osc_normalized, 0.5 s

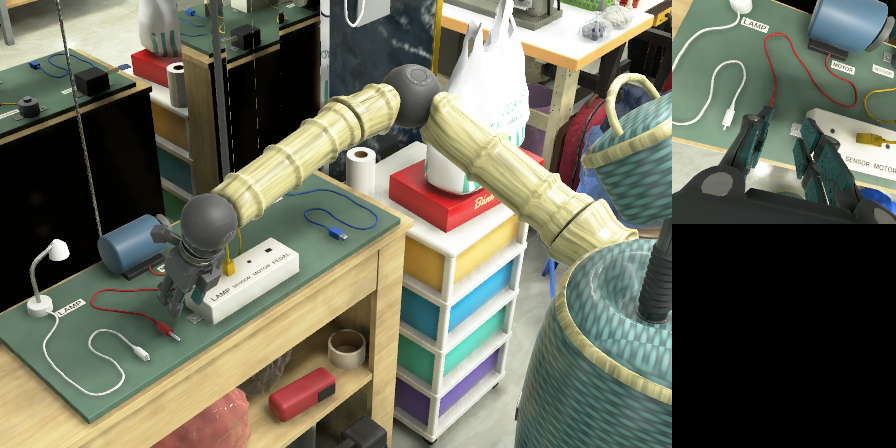R 792 49 100, 41 -16 -90, -34 -94 1, 38. Base. Camera 95 990 1059, 32 -75 -58, -92 -40 1

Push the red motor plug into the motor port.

[0.246, 0.050, -0.182, 0.187, 0.540, 0.007, 0.32, 0.000, 0.000, 0.000]
